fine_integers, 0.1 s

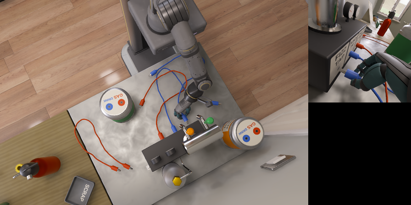R 505 -121 64, 41 -2 -91, -7 -100 -1, 12, tips 12 24 104, 18 50 106, 3 47 105. Base. Camera 553 -296 1146, -15 8 -99, 46 89 0
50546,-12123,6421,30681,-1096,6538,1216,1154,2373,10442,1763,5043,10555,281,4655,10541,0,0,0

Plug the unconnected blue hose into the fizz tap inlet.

51199,-12105,6394,30658,-1295,6470,0,1353,3782,10046,1705,4127,10245,320,4261,10380,19,5,3
